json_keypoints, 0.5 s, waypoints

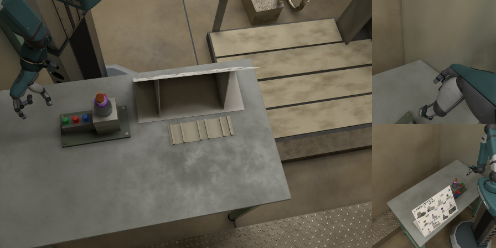R 72 -403 216, 39 -27 -88, -58 -82 0, 47, tips 15 4 124, 15 89 126, 6 43 74. Base. Camera 605 -679 1296, -7 36 -93, 93 37 8
{"arm": {"points": [25.6, -370.1, 321.4, 91.3, -375.3, 215.6, 52.8, -429.9, 215.5], "thumb": [14.8, 4.3, 124.2], "index": [14.9, 89.1, 125.5], "middle": [6.4, 43.1, 74.4]}, "base": [0.0, 0.0, 0.000]}

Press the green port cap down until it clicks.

{"arm": {"points": [20.6, -372.8, 327.3, 86.3, -378.4, 221.5, 47.2, -432.9, 221.4], "thumb": [14.9, 4.1, 124.2], "index": [14.9, 89.4, 125.5], "middle": [6.4, 43.1, 74.5]}}
